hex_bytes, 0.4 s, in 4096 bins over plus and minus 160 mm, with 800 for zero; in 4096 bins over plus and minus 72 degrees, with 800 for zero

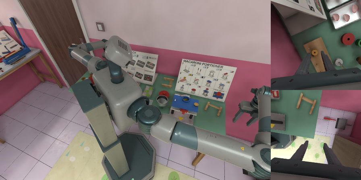R 596 789 433, 0 100 0, 93 0 -36, 63. L -348 920 1290, 0 100 -1, -61 -1 -79, 43. Base. Camera 987, -5 73 69, 100 7 0

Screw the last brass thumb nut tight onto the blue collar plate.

8008008008008008008137EF7FD836800800800A9C800800800
